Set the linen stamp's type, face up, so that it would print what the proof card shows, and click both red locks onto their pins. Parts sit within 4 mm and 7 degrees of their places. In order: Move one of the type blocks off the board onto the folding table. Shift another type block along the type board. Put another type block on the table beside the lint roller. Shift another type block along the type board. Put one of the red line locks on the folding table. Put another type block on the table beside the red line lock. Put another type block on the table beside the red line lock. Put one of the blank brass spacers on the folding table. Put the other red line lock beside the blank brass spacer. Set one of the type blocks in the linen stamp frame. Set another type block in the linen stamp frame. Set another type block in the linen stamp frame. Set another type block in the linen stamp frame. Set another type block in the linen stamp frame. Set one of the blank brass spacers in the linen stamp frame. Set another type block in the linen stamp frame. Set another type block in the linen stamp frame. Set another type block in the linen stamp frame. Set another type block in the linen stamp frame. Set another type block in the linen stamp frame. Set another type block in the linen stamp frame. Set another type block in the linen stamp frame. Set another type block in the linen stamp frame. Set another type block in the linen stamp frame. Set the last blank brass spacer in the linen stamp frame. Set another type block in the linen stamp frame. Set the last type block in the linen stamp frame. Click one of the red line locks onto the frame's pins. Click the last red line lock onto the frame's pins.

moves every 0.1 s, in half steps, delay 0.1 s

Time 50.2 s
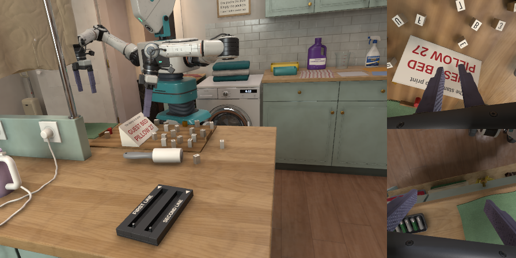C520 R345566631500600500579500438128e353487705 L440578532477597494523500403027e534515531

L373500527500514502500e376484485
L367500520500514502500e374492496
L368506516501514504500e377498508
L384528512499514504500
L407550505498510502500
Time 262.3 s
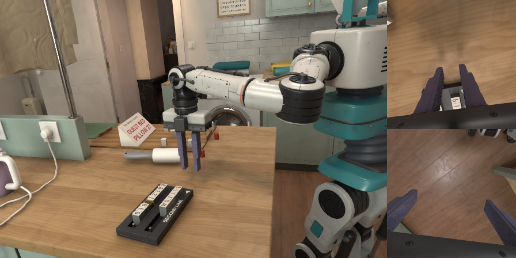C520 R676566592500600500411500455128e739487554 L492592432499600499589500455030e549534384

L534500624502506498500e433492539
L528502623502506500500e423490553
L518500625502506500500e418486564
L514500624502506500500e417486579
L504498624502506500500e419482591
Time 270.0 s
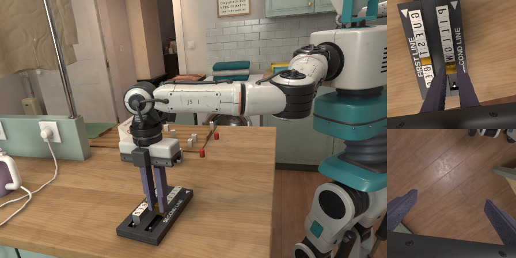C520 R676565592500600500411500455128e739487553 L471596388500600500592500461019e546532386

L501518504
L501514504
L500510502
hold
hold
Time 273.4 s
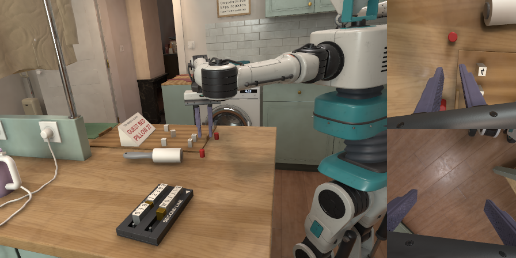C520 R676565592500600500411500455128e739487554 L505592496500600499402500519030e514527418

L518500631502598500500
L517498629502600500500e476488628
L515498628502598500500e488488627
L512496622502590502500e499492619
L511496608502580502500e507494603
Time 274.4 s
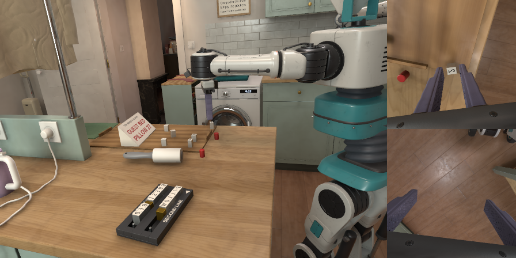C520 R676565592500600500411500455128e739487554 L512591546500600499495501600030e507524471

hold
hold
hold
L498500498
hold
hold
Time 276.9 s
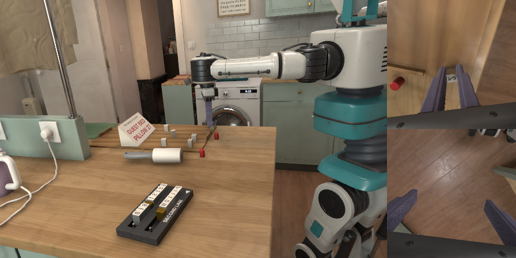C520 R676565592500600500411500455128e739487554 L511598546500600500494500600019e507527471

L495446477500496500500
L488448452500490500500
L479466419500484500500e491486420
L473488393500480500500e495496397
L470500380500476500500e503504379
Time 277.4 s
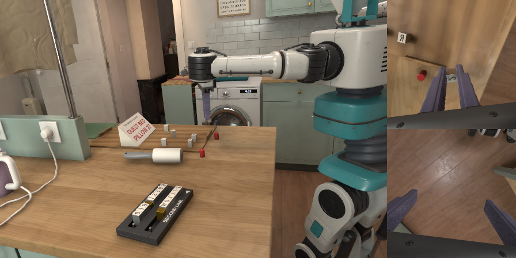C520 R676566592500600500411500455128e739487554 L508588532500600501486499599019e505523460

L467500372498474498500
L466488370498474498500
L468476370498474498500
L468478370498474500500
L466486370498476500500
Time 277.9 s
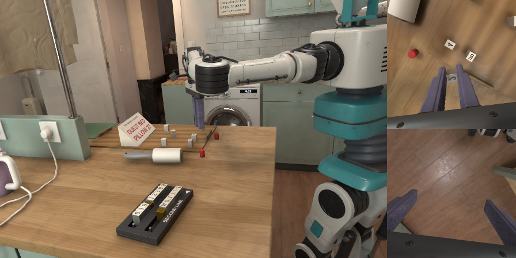C520 R676565592500600500411500455128e739487554 L499585497500600501462499592019e510526426

L466494370498476500500
L467498372498474498500e562522415
L467500372500474500500
L466500370498474500500
L466500370498476500500e562496444
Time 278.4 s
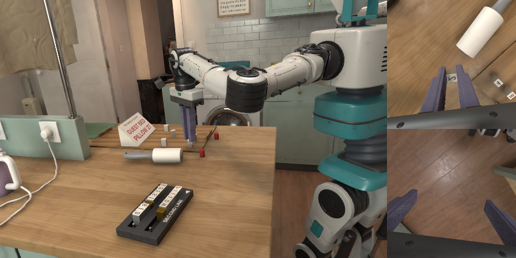C520 R676565592500600500411500455128e739487554 L489584462500600501441499581019e527531400

L467502372498476500500e563478448
L467506372498474500500e558476457
L467510372498474500500
L467518372500474500500
L466522370498474500500
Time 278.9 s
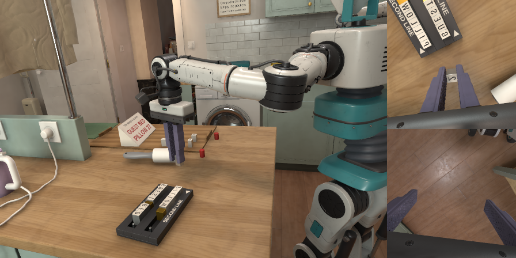C520 R676565592500600500411500455128e739487554 L479586423501600501421500562019e544528386

L466514370498476500500
L467506374498476502500
L469500382498476502500e498500500
L472500396498480500500e487500507
L478510427498486500500e484504510
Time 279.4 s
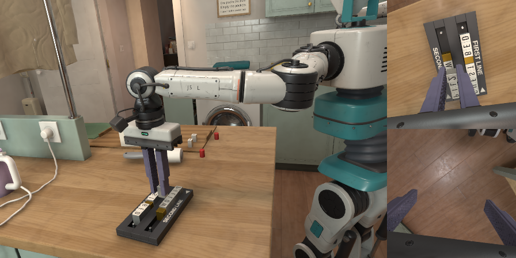C520 R676566592500600500411500455128e739487554 L472588392500600501410500544019e547527385

L487518458498492500500
L492514483498496502500
hold
L500500502498500500500
hold
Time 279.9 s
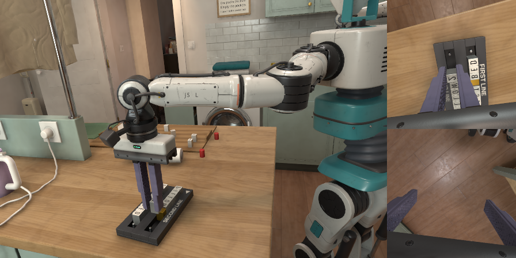C520 R676565592500600500411500455128e739487554 L469591383500600500408500539019e544528386

L500502500
L498512502
L498524502
L500528502
L502524502
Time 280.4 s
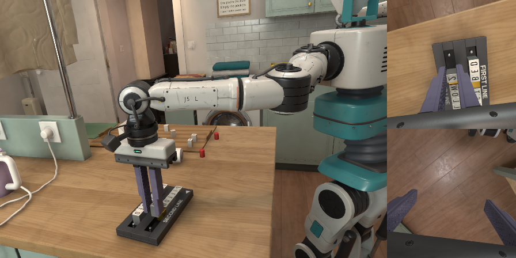C520 R676565592500600500411500455128e739487554 L469594384500600500408500539019e544529386

L500520502
L501518504
L501514504
L500510502
hold
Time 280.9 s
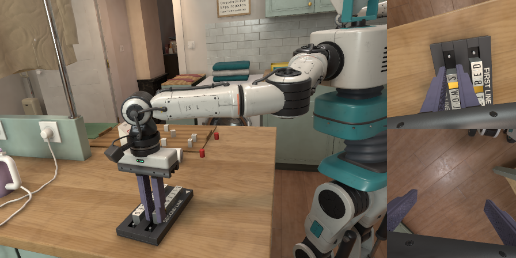C520 R676565592500600500411500455128e739487554 L470600384500600500408500539019e545531386

hold
hold
hold
L500502502500500500511
hold
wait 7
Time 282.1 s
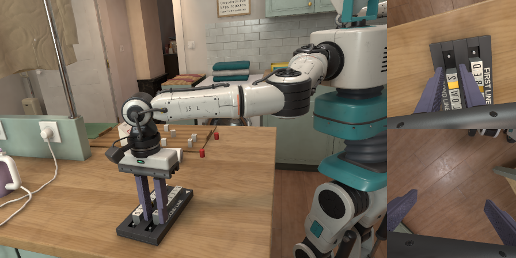C520 R676565592500600500411500455128e739487554 L470600385500600500408500539030e545531386

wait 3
L500478500
L502458502
L514462517500498500500
L530476537500494500500
L553488565502490500500
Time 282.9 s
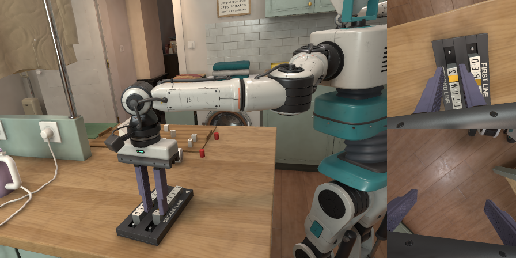C520 R676565592500600500411500455128e739487554 L471594386500600500408500539030e546529385

L572496589502486500500
L581500603500484500500e549510481
L583500611500482498500e534514489
L578502616502482498500
L572502616503482497500
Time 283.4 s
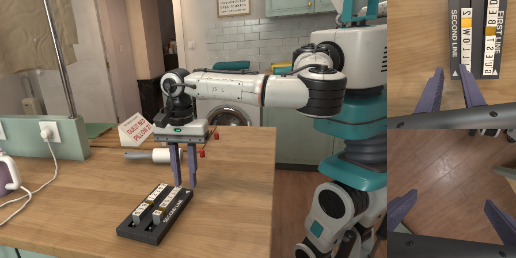C520 R676565592500600500411500455128e739487554 L490592410499600499404499526030e559531380

L561500616502482498500
L551500616502482498500e458500515
L539502616502482498500e439504523
L527502617502482498500e423500533
L512500616502482500500e410498548
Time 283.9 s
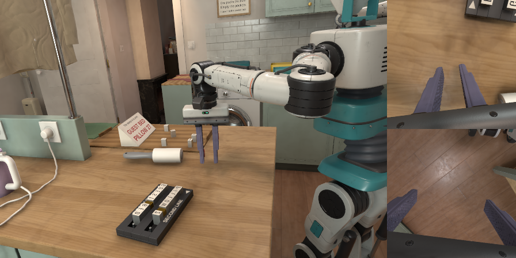C520 R676566592500600500411500455128e739487554 L505592441499600499400499509030e552531383

L500500616502482500500e403498562
L488500615502482500500
L475500616502482500500
L463500614502482500500
L453500614502482500500
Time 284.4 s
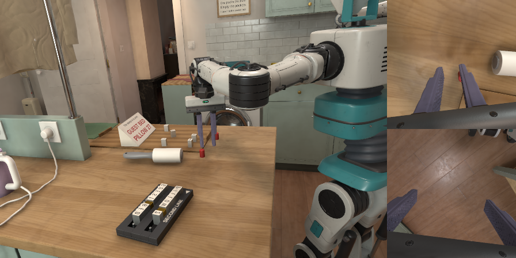C520 R676565592500600500411500455128e739487554 L504592473500600499400500492030e525529402

L441500615502482500500
L430500615502482502500
L422498615502484502500
Re498500500 L415496612500484502500e465492624
L416496606500484502500e477490623
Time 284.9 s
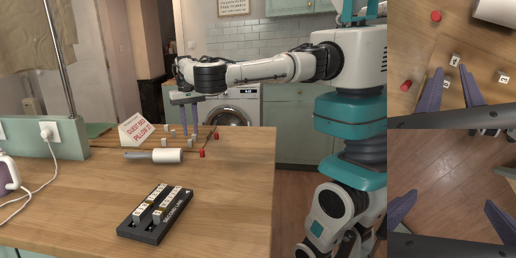C520 R676565592500600500411500455128e739487554 L488592505501600500403501476030e508527433

L422496594503484503500e489492613
L442498565503490503500
L461496539501494504500
L479498517
hold
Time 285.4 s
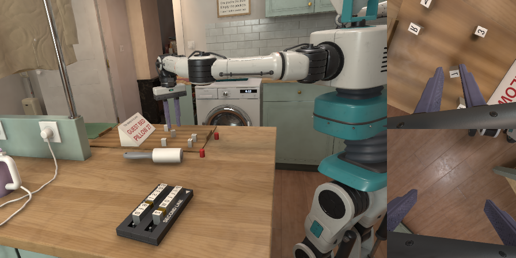C520 R676565592500600500411500455128e739487553 L471591526501600499407501464030e505525460

hold
hold
L500514500
L500528500
L500536498
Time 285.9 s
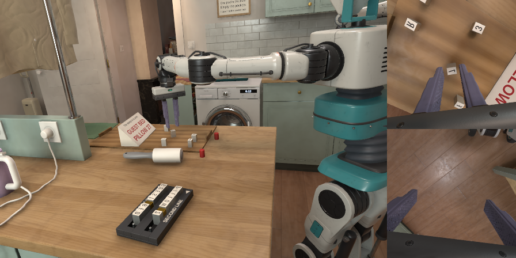C520 R676565592500600500411500455128e739487553 L470593527500600500407500464030e505525461

L500534498
L498522500
L500512500
hold
hold
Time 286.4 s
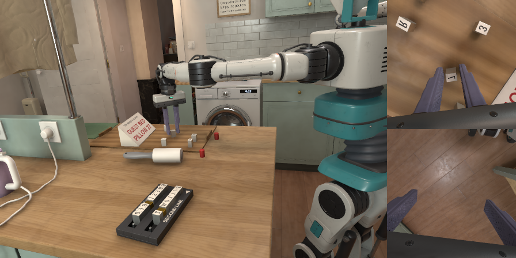C520 R676565592500600500411500455128e739487553 L470600527500600500407500464030e505528461

hold
L498500500500500500470
hold
hold
hold
hold
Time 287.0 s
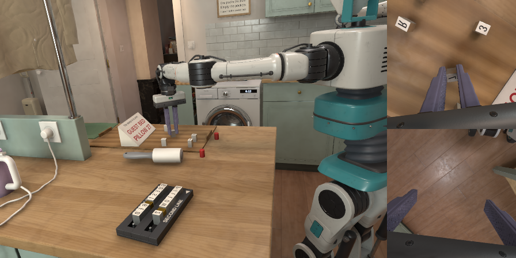C520 R676565592500600500411500455128e739487553 L470600527500600500407500464019e505528461

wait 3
L502480500
L501458496
L500444480500504500500
L499442455500508500500
L498450425500512500500
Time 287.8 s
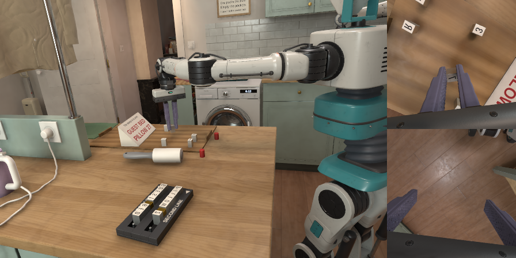C520 R676566593500600500411500455128e739487553 L470592525500600500406500465019e505526458

L499462398500514498500
L499478380500516498500
L500490373500518498500
L499498371500520498500
L499500371500520498500
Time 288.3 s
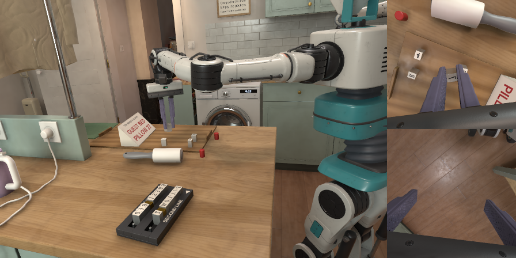C520 R676565592500600500411500455128e739487553 L470583497500600500402500479019e508526433

L499500371498520500500
Re502500500 L499500371498520500500e548516416
L497500372500518500500
L498502374500518498500
L499502371498520498500
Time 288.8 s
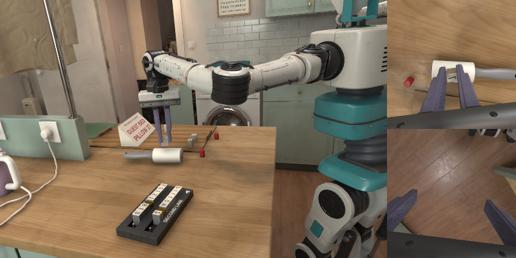C520 R676565592500600500411500455128e739487554 L469583462499600501400500498019e520529407

L499504371498520500500e554514446
L497512372498520500500e553512452
L498520374500520500500e551510459
L497518372500518500500e544506466
L497514372498518500500e537504474
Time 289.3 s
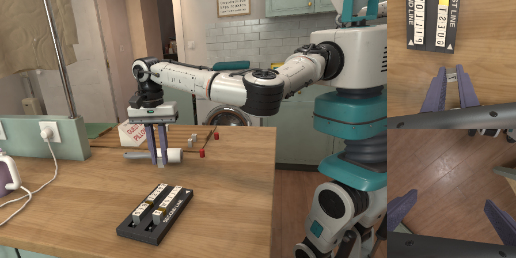C520 R676565592500600500411500455128e739487554 L469586426500600501401500516019e535532393

L497506372498520500500
L498502374498520500500
L499500382498518502500
L499500398498516502500
L499510427498512500500
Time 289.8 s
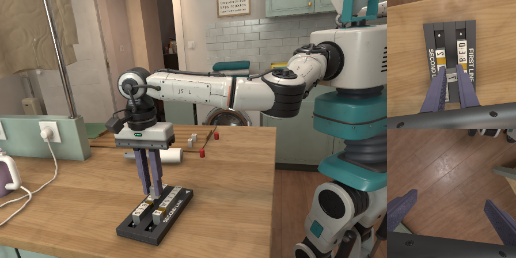C520 R676565592500600500411500455128e739487554 L468588392500600501406500533019e542531388

L497518456498508500500
L498514480
hold
hold
hold
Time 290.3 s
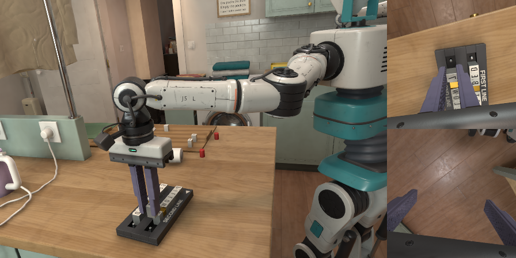C520 R676565592500600500411500455128e739487554 L468591380500600500408500539019e542531388

hold
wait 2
L498500502
hold
L500500502
hold
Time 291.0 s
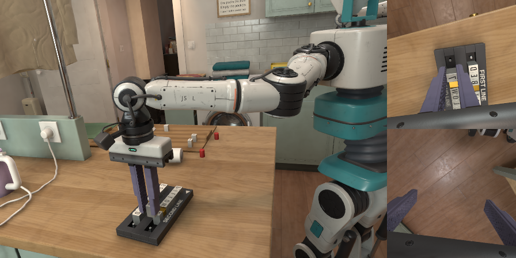C520 R676565592500600500411500455128e739487554 L468591380500600500408500539019e542531388

hold
L500512500
L500524500
L500528500
L500524502
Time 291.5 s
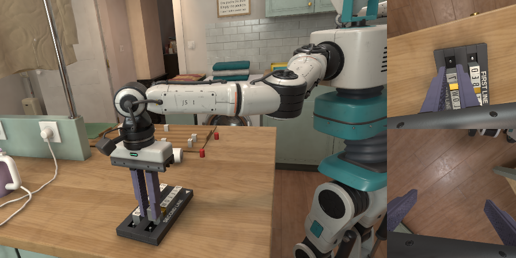C520 R676565592500600500411500455128e739487554 L468594380500600500408500539019e543532388

L502522502
L501518504
L501514504
L500510502
hold
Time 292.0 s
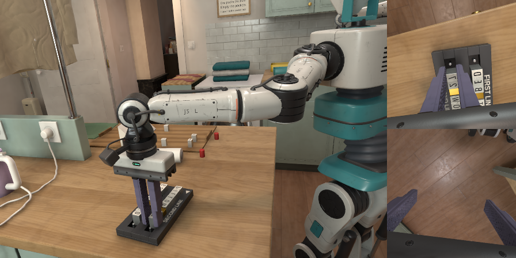C520 R676565592500600500411500455128e739487554 L468600381500600500408500539019e543534387

hold
hold
L500500502500500500511
hold
hold
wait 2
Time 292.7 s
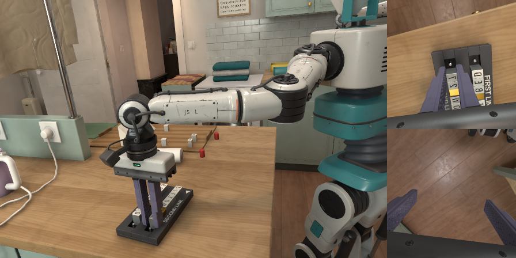C520 R676565592500600500411500455128e739487554 L468600381500600500408500539020e543534387

hold
hold
L500500500
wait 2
L500480500
L501460504
L502462520
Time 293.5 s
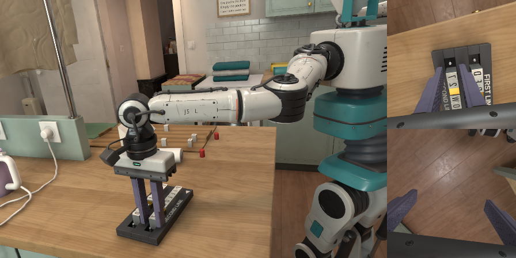C520 R676565592500600500411500455128e739487554 L468598381500600500408500539030e543534387

L503476542
L508488574e504510499
L510496604
L513500620
L519498627
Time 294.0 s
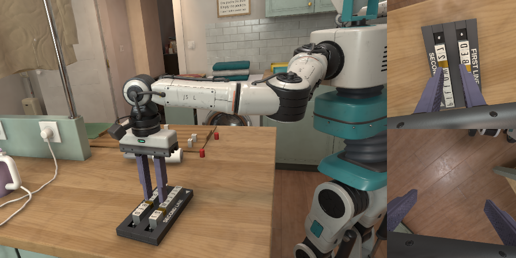C520 R676565592500600500411500455128e739487554 L470592397499600499408500539030e544534387

L523486630
L529476629e475502516
L535474626e469492519
L539480625e466476522
L548490621e466480524
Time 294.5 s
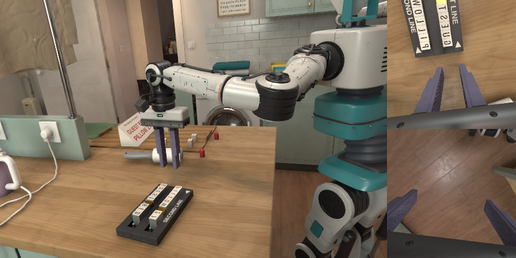C520 R676566592500600500411500455128e739487554 L477588432499600499408499539030e539533390

L554498619e462492531
L558500619e458498535
L559500614
L554500599
L545504578
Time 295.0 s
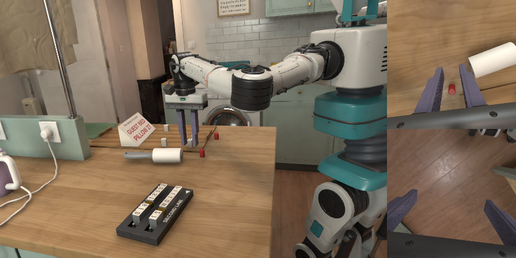C520 R676565592500600500411500455128e739487554 L492587464499600499408499539030e528530399

L529518551
L516532525
L506524507
hold
L500500500
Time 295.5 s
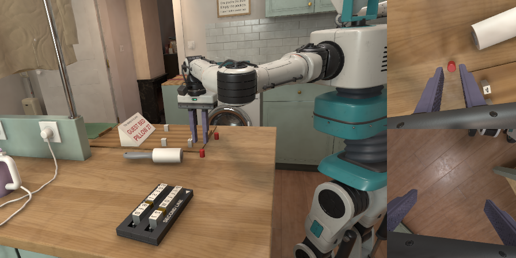C520 R676565592500600500411500455128e739487554 L499591476500600500408500539030e522528405

hold
L500502500
L500514500
L500530498
L500540498
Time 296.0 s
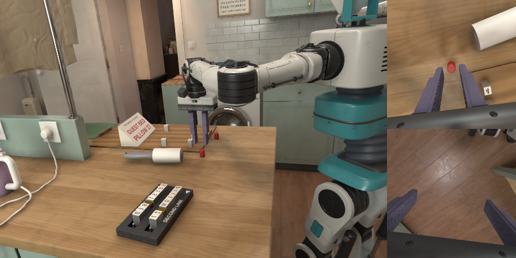C520 R676565592500600500411500455128e739487554 L499595476500600500408500539030e522528405

L500542500
L500530500
L500514500
L500504500e502508500
hold
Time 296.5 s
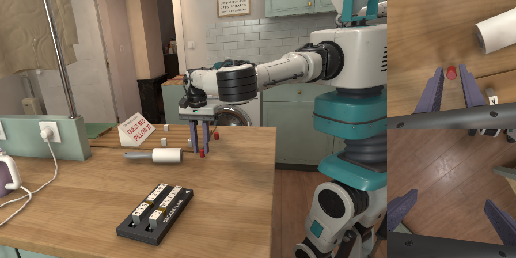C520 R676565592500600500411500455128e739487554 L499601476500600500408500539030e522527405

hold
L500500500500500500470
hold
hold
hold
hold
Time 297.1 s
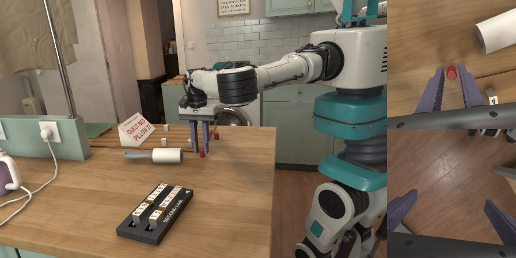C520 R676565592500600500411500455128e739487554 L499601476500600500408500539017e522528405

hold
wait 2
L500478500
L500456498
L495438485
L489434466
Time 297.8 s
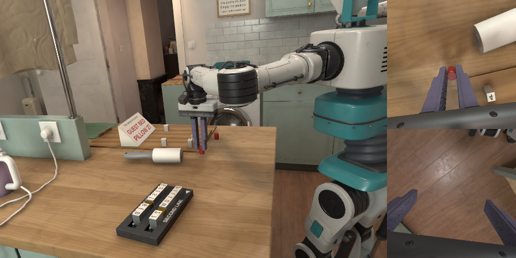C520 R676565592500600500411500455128e739487554 L499595476500600500408500539017e523529404

L480458433
L470488406e551512450
L464500387e559514449
L460502380e563510450
L459500376e557504459
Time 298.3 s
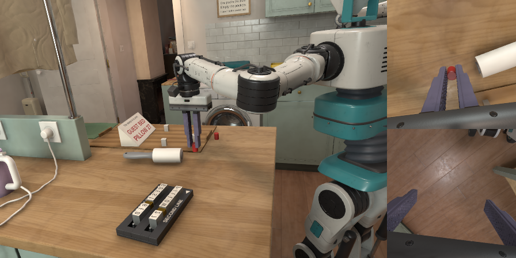C520 R676566592500600500411500455128e739487553 L492587456500600500408500539017e534531394

L459500376e549504469
L459500374
L459500374
L459500376
L457500376e507500496
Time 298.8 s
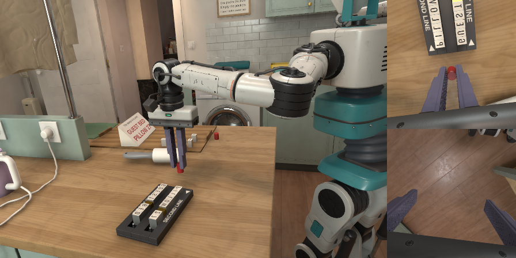C520 R676565592500600500411500455128e739487554 L481588422500600501408500539017e546531386

L457500376
L458502378
L461500386498502500500
L464500399
L473510428
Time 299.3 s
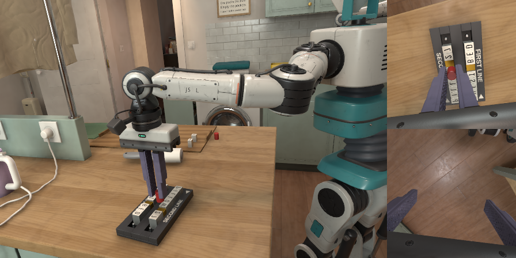C520 R676566592500600500411500455128e739486554 L471588388501600501408500539017e545529386

L483520457
L490514480
hold
L498500500
hold
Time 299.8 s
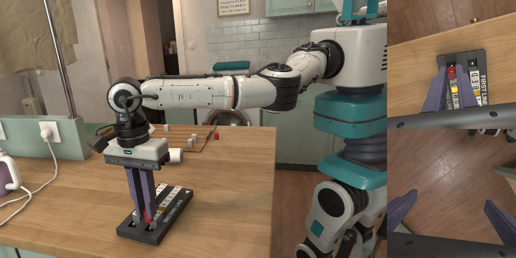C520 R676565592500600500411500455128e739486554 L466590377500600500408500540017e540529389

L500502500
L500512502
L500522502
L498524500
L498520500
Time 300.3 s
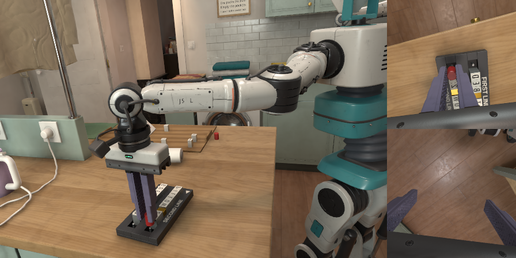C520 R676565592500600500411500455128e739486554 L467594377500600500408500540017e540530389

L500516500
L500516500
L500518500
L500518500
L500512500
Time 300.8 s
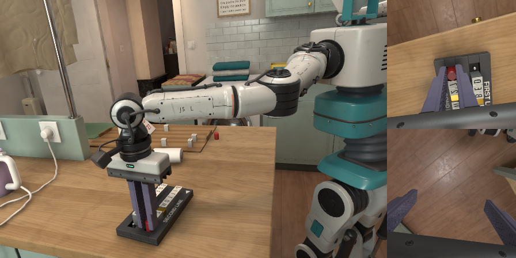C520 R676565592500600500411500455128e739486554 L466599377500600500408500540017e540531389

hold
hold
L498512502
L498518502
L500522502
L500524502
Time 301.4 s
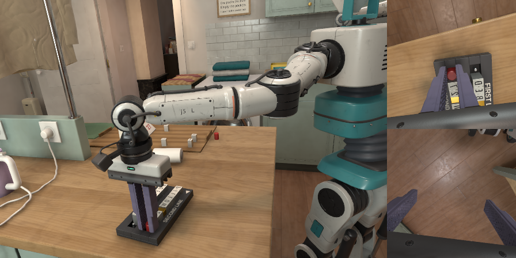C520 R676566593500600500411500455128e739486554 L466599377500600500408500539017e540532389

hold
hold
L500512502
L500502502
L500500502
